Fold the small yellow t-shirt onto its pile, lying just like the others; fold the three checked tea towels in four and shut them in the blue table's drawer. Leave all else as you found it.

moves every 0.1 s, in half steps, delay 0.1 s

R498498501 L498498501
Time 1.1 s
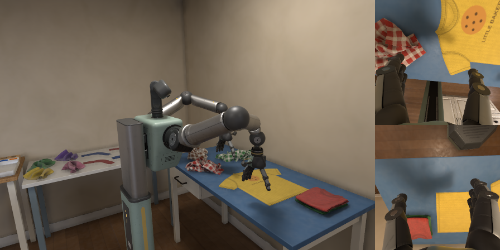C512 R581641544500600501449500586126t500425645i523574647m500574647r477574647e543546484 L560635650500600500550500413126t500576645i523426647m500426647r477426647e495543684

L497500503500498500500t500499500i500501500m500501500r500501500
L498500508500494500500
R496498499 L500502516500488500500t500496500i500504500m500504500r500504500
L502504525500480500500t500496502i500502501m500502501r500502501
L504508534500474500500t500489504i500505502m500505502r500505502e499506506
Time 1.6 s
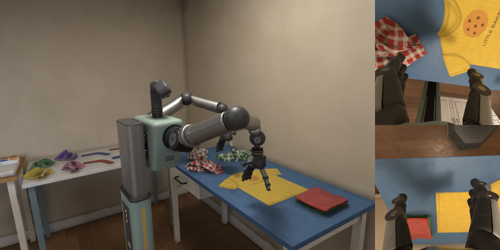C512 R581642544500600501449499586126t500425645i523574647m500574647r477574647e543546484 L561636654500600500557500418126t500573645i523429647m500429647r477429647e495545685

L507508541500468500500t500498500i500502500m500502500r500502500e499506506
L508506543500466498500t500496498i500505499m500505499r500505499
L508508543500466498500t500496498i500507499m500507499r500507499
L508508543500466500500t500492498i500509499m500509499r500509499
L508508543500466500500t500498500i500501500m500501500r500501500
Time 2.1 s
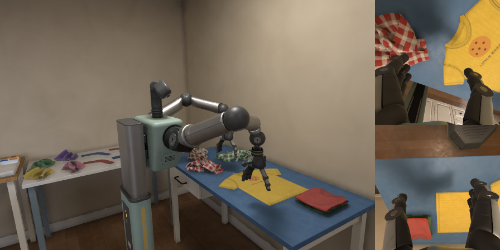C512 R581642544500600501449499586126t500425645i523574647m500574647r477574647e543546484 L564638665500600500580500440109t500564646i523438647m500438647r477438647e495547688

L508508543500466500500t500491502i500504501m500504501r500504501
L508508543500466500500t500503500i500501500m500501500r500501500e505504497
L508508543500466500500t500499499i500506499m500506499r500506499e503502497
L509508541500466498500t500497498i500508499m500508499r500508499
L506508543500466498500t500492499i500510500m500510500r500510500
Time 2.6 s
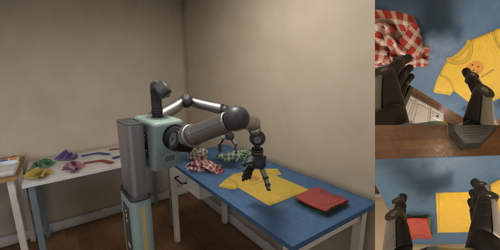C512 R581642544500600501449499586126t500425645i523574647m500574647r477574647e543546484 L567641676500600500595500468099t500561645i523444647m500444647r477444647e495550689

L506508545500466500500t500490500i500510500m500510500r500510500
L508508545500466500500t500491500i500511500m500511500r500511500
L509510541500466500500t500492500i500505500m500505500r500505500
L507510541500466500500t500492500i500505500m500505500r500505500
L506508543500466500500t500492500i500505500m500505500r500505500
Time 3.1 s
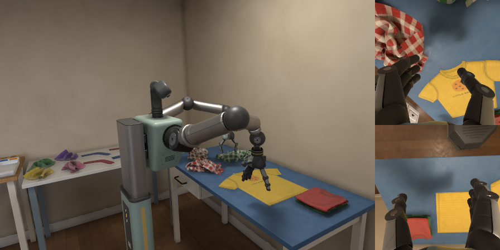C512 R582642544500600501449499586126t500425645i523574647m500574647r477574647e543546484 L570644688500600499600500500076t500550645i523456647m500456647r477456647e497555690

L508506543502466499500t500491500i500508500m500508500r500508500
L508508543502466499500t500491500i500505500m500505500r500505500
L508508543500466500500t500491500i500506500m500506500r500506500
L506510543500466500500t500490500i500505500m500505500r500505500
L507506539500468498500t500489500i500508500m500508500r500508500
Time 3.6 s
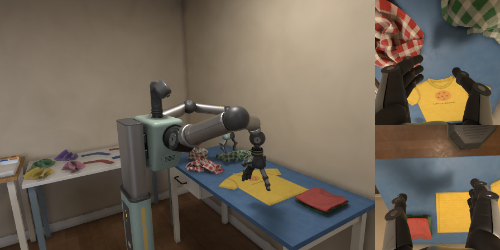C512 R581642544500600501449499586126t500425645i523574647m500574647r477574647e543546484 L573646699500600500595500532056t500538645i523464647m500464647r477464647e500561688

L506506534500472498500t500495500i500505500m500505500r500505500
L504504528500480500500t500495500i500505500m500505500r500505500
L500502516500486500500t500495500i500505500m500505500r500505500
L498500508t500493498i500503499m500503499r500503499e507504489
Lt500486496i500507498m500507498r500507498
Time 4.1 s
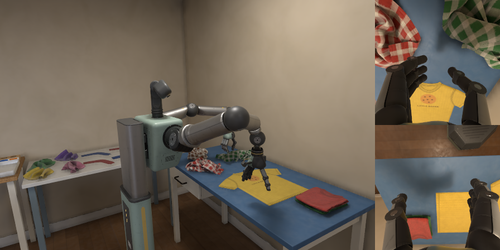C512 R582642544500600501449499586126t500425645i523574647m500574647r477574647e543546484 L575648705500600500588500547040t500529645i523472647m500472647r477472647e503565685

L494498501t500499500i500501500m500501500r500501500
Lt500495499i500503500m500503500r500503500
Lt500505502i500499501m500499501r500499501
hold
hold
L490498500t500502500
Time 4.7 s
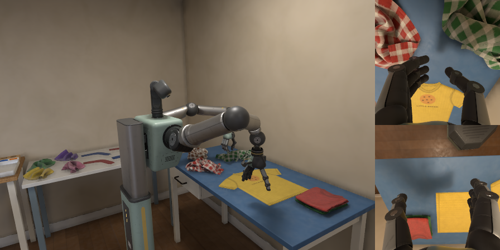C512 R582642544500600501449499586126t500425645i523574647m500574647r477574647e543546484 L575648706500600500588500547035t500526645i523474646m500474646r477474646e503564685

hold
L492498500500498500500
L494500499
hold
hold
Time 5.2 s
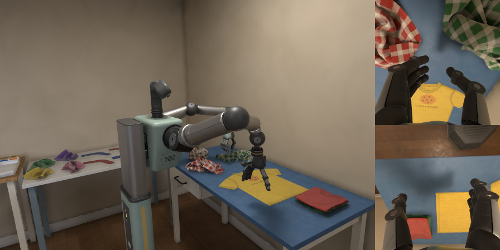C512 R581642544500600501449499586126t500425645i523574647m500574647r477574647e543546484 L574648706500600500588500548036t500528645i523474646m500474646r477474646e502564686

hold
R498498500
R499498498502500500500
R499500496506502501500
R501500494508502500500
R502502492508502500500e493510488
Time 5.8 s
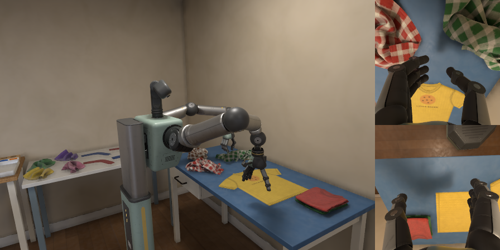C512 R582642543499600504450496586126t500425645i523574647m500574647r477574647e542549481 L574648706500600500588500548036t500528645i523474646m500474646r477474646e502564686

R502504492508502502500
R501506494510502502500
R501510496514502501500e487530476
R503512497516500502500
R502512500516500502500
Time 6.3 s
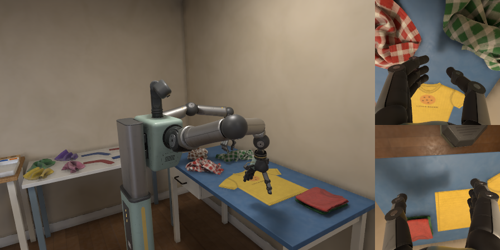C512 R583644542498599514451487586126t500425645i523574647m500574647r477574647e538556476 L574648706500600500588500548036t500528645i523474646m500474646r477474646e502564686

R501516506518498502500
R502520511520496503500
R502522519522496503500
R500524527522494503500e502558490
R496526536524490502500e504572493
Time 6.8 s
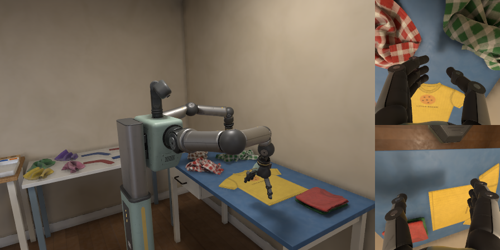C512 R585649546494595532449470581126t500425645i523574647m500574647r477574647e537570471 L574648705500600500588500548036t500528645i523474646m500474646r477474646e502564686

R495526548526488502500e509574498
R494524560526486502500e517576508
R492528568524484502500e523580516
R489526582526480502500e529582527
R486520593527476500500e536576537
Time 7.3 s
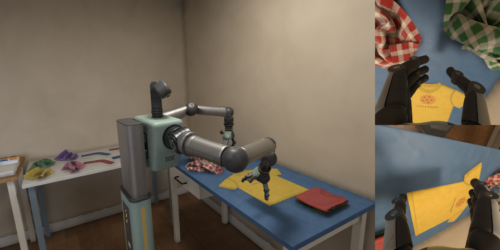C512 R584657561486584552440451564126t500425645i523574647m500574647r477574647e541589473 L574648706500600500588500548036t500528645i523474646m500474646r477474646e502564686

R481518600525474500500e540568546
R476512609523472499500e548560558
R471508614521468497500e552550568
R466504617520466494500e556540577
R462498616518464494500e555530583
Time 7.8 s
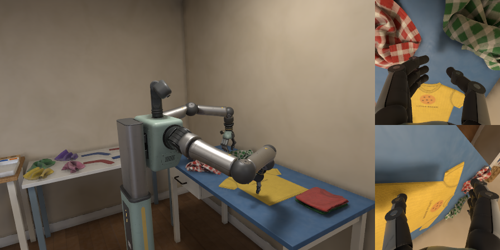C512 R578661590471572563427441533126t500425645i523574647m500574647r477574647e553603489 L575648706500600500588500548036t500528645i523474646m500474646r477474646e502564686

R459494614516462492500e555518589
R456492609513460489500e554502593
R458490599509462488500e551492596
R458488591506462485500e549476598
R463492578502462482500e543466596
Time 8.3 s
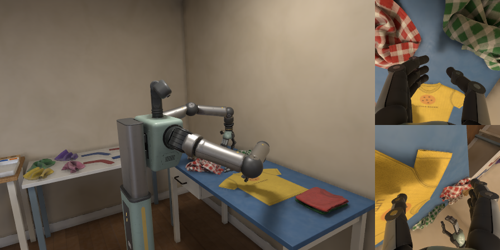C512 R567659620454568558416446497126t500425645i523574647m500574647r477574647e567603513 L575648706500600500588500548036t500528645i523474646m500474646r477474646e502564686

R471494563499464479500e536458593
R480498551495466478500e530450591
R491500537491470477500e523442586
R502500525488474474500e518434580
R513498513486476472500e512434573
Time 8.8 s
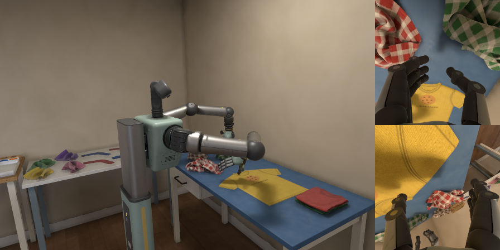C512 R562659634453579540412462471126t500425645i523574647m500574647r477574647e574589535 L575648706500600500588500548036t500528645i523474646m500474646r477474646e502564686

R523498505484478472500e504434569
R533494500484482474500e497434565
R540490495484486474500e495438556
R543484492484488474500e490436553
R545480490484488474500e489442549
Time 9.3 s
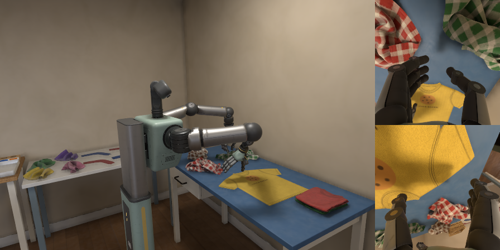C512 R571659634469593520411479460126t500425645i523574647m500574647r477574647e574571550 L575648706500600500588500548036t500528645i523474646m500474646r477474646e502564686

R546478488486490474500e486446542
R546474486487492476500e485450538
R544474486489494479500e484456533
R540474487490494481500e484462531
R535474490490496483500e483464527
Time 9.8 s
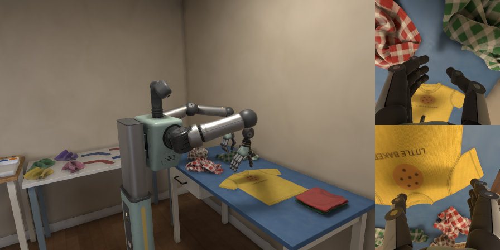C512 R585653630489599506411493454126t500425645i523574647m500574647r477574647e570557558 L574648706500600500588500548036t500528645i523474646m500474646r477474646e502564686

R529476490491496486500e486474523
R523480491494498488500e490482518
R514486493496498491500e493488513
R508490494e495494511
R503494497499500498500
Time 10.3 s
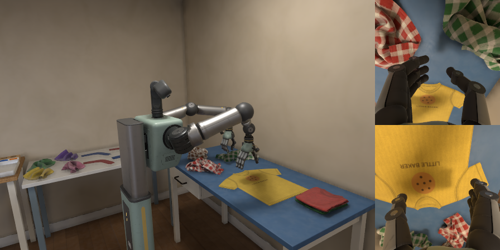C512 R592648628499600500412500452126t500425645i523574647m500574647r477574647e568552561 L574648706500600500588500548036t500528645i523474646m500474646r477474646e502564686

hold
hold
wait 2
R496498499
R494498499
hold
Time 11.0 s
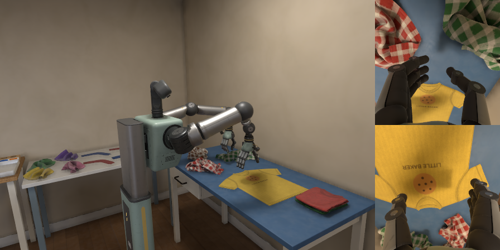C512 R592648628500600500412500452126t500425645i523574647m500574647r477574647e567552561 L575648706500600500588500548036t500528645i523474646m500474646r477474646e502564686

hold
hold
B502497500
B507490500
B513480500
B520470500
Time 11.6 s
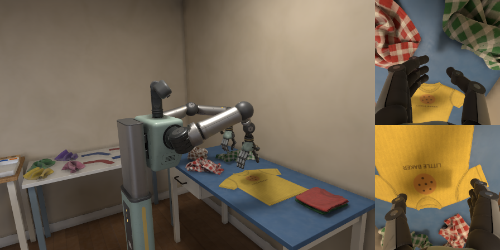C512 R594647627500600500412500452126t500425645i523574647m500574647r477574647e572552559 L576647705501600500588500548036t500528645i523474646m500474646r477474646e506564684

B525462500
B529456500
B533451500
B536448501
B537445501
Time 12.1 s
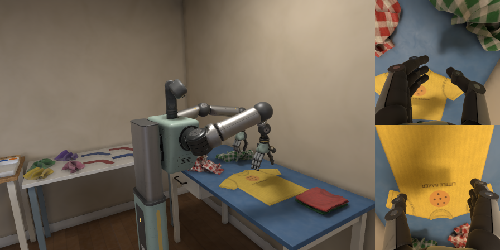C512 R619648615500600500412500452126t500425645i523574647m500574647r477574647e598552546 L602648693500600500588500548036t500528645i523474646m500474646r477474646e532564672

B537444500
B536446500
B533450500
B531454500
B527460500
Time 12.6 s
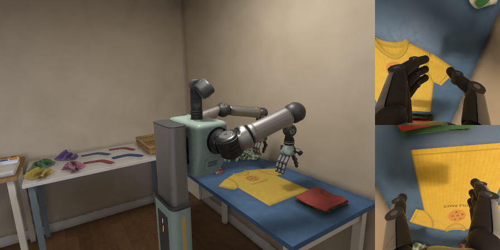C512 R651648600500600500412500452126t500425645i523574647m500574647r477574647e629552531 L634648677500600500588500548036t500528645i523474646m500474646r477474646e563564657

B522467500
B516475500
B510484500
hold
hold
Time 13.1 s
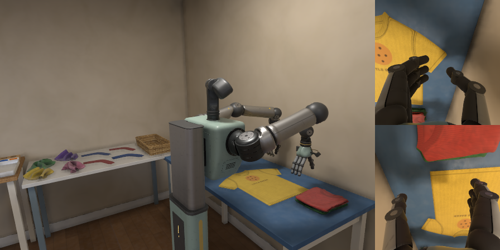C512 R666648592500600500412500452126t500425645i523574647m500574647r477574647e641551525 L649648670500600500588500548036t500528645i523474646m500474646r477474646e575563651

hold
hold
hold
hold
hold
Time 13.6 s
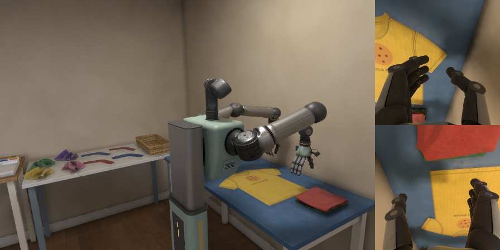C512 R665648593500600500412500452126t500425645i523574647m500574647r477574647e641552526 L648648671500600500588500548036t500528645i523474646m500474646r477474646e575564651

hold
hold
hold
R498500500
R498502500t500501500i500499500m500499500r500499500 L497502497
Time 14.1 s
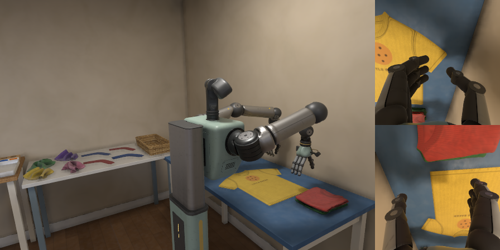C512 R665648593500600500412500452126t500425645i523574647m500574647r477574647e641552525 L648648671500600500588500548036t500528645i523474646m500474646r477474646e575564651

R498506500t500502500 L497508497
R496510499t500508503i500496501m500496501r500496501 L494510499
R497512497t500502500i500498500m500498500r500498500 L494512499
R496514499t500504500i500496500m500496500r500496500 L494514499
R498514500t500502498i500497499m500497499r500497499 L496514499
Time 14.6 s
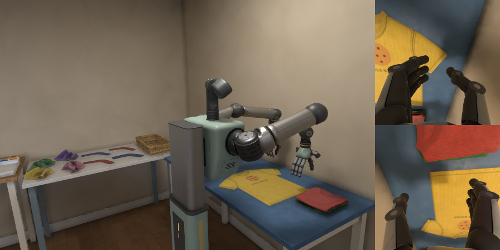C512 R665651593500600500412500452123t500429646i523570647m500570647r477570647e642553526 L648650670500600500588500548036t500528645i523474646m500474646r477474646e575565651

R498514500t500503499i500495500m500495500r500495500 L496514499
R498514500t500502499 L495516497
R496514499t500504500i500496500m500496500r500496500 L495516497
R497514497t500507500i500496500m500496500r500496500 L494514499
R497514497t500504500i500495500m500495500r500495500 L496514499
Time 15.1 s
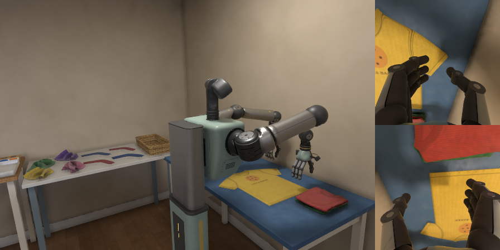C512 R665655593500600500412500452110t500435645i523563647m500563647r477563647e642556526 L648655670500600500588500548036t500528645i523474646m500474646r477474646e576568652

R496514499t500506500 L496514499
R498514500t500507500i500495500m500495500r500495500 L494514499
R498514500t500508500i500493500m500493500r500493500 L494516499
R496514499t500508500i500495500m500495500r500495500 L494516499
R496514499t500507500i500494500m500494500r500494500 L496514499
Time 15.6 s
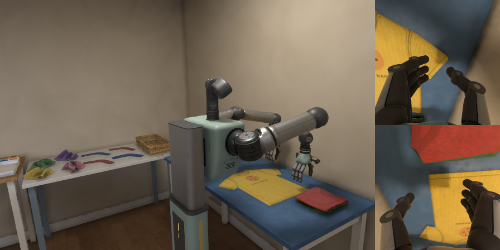C512 R665659593500600500412500452095t500443645i523556647m500556647r477556647e643558527 L648659670500600500588500548036t500528645i523474646m500474646r477474646e576571652

R498514500t500506500i500495500m500495500r500495500 L496514499
R498514500t500506500i500493500m500493500r500493500 L495514497
R496514499t500506500 L495514497
R496514499t500506500i500496500m500496500r500496500 L496514499
R496514499t500506500i500495500m500495500r500495500 L496514499
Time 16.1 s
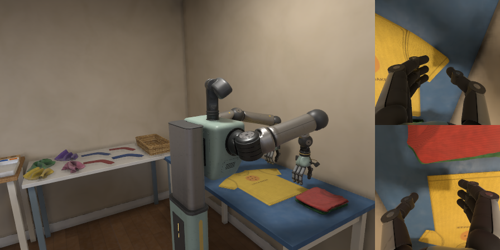C512 R665664593500600500412500452079t500451645i523548647m500548647r477548647e644561527 L648663670500600500588500548036t500528645i523474646m500474646r477474646e576573651

R498514500t500506500 L496514499
R498514500t500507500i500495500m500495500r500495500 L494514499
R496514499t500507500i500493500m500493500r500493500 L494514499
R496514499t500507500 L494516499
R497514497t500504500i500493500m500493500r500493500 L495516497
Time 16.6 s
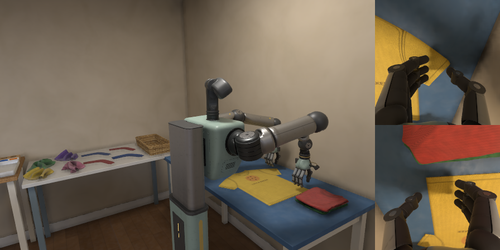C512 R664668593500600500412500452064t500460646i523541647m500541647r477541647e644564528 L648668671500600500588500548036t500528645i523474646m500474646r477474646e577576651

R499514498t500505500i500494500m500494500r500494500 L496514499
R498514500t500505500i500495500m500495500r500495500 L496514499
R498514500t500506500i500495500m500495500r500495500 L494514499
R496512499t500506500i500495500m500495500r500495500 L494512499
R496510499t500506500i500494500m500494500r500494500 L494510499
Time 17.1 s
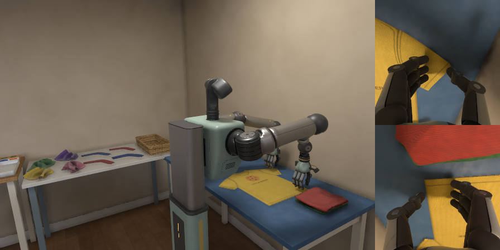C512 R664672593500600500412500452049t500466646i523534647m500534647r477534647e644566529 L648672671500600500588500548036t500528645i523474646m500474646r477474646e577579651

R498506500i500494500m500494500r500494500 L495506497
R498504500t500504499i500498500m500498500r500498500 L495504497
Rt500509498i500496499m500496499r500496499
Rt500501500i500498500m500498500r500498500
Ri500498500m500498500r500498500
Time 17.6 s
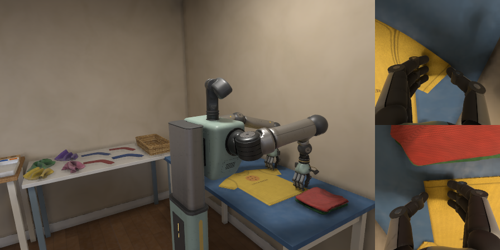C512 R664674593500600500412500452035t500474645i523527647m500527647r477527647e644567529 L648674670500600500588500548036t500528645i523474646m500474646r477474646e578580650

hold
Rt500499500
hold
hold
L495496497
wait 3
R497500497 L494500499
R495502497 L495502497
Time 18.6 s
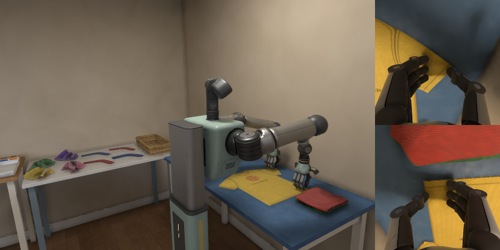C512 R664674593500600500412500452036t500473645i523526647m500526647r477526647e645567529 L648674670500600500588500548036t500528645i523474646m500474646r477474646e577580650

R493506494 L495506495
R493508494 L495508495
R495508495 L493508494
R497504497 L495504495
hold
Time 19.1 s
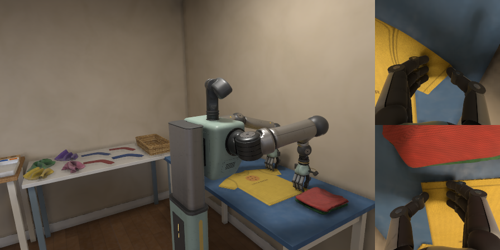C512 R663676592500600500412500452035t500473645i523526647m500526647r477526647e645568528 L648676669500600500588500548036t500528645i523474646m500474646r477474646e578581650

L494500499
hold
hold
R496502499 L496500499
R496504499i500501500 L496502499
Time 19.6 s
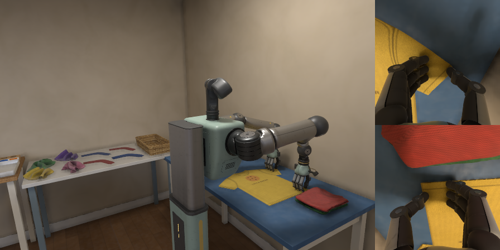C512 R663676592500600500412500452035t500473645i523526647m500526647r477526647e645568528 L648676669500600500588500548036t500528645i523474646m500474646r477474646e578581650

R498506500r500501500 L494504499
R498506500m500501500 L494506499
hold
R498506500
Ri500502501
Rm500502501r500502501 Lm500499501
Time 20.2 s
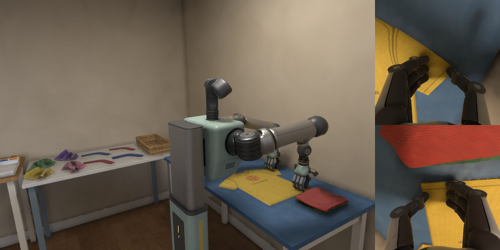C512 R663676592499600500412500452035t500473645i523525646m500525646r477525646e645568528 L648676669500600500588500548036t500528645i523475646m500475646r477475646e578581650

Rt500502500i500500501m500500501r500500501 Lt500499501i500501501m500501501r500501501
Rt500504499m500499500 Lt500497499i500501500m500501500r500501500
Rt500508498i500497500m500497500r500497500 Lt500491498i500504499m500504499r500504499
Rt500511497i500495499m500495499r500495499 Lt500485495i500508498m500508498r500508498
Rt500510497i500494499m500494499r500494499 Lt500484495i500508498m500508498r500508498
R500506500t500511497i500493499m500493499r500493499 Lt500485495i500509498m500509498r500509498
Rt500510497i500493499m500493499r500493499 Lt500489497i500508499m500508499r500508499
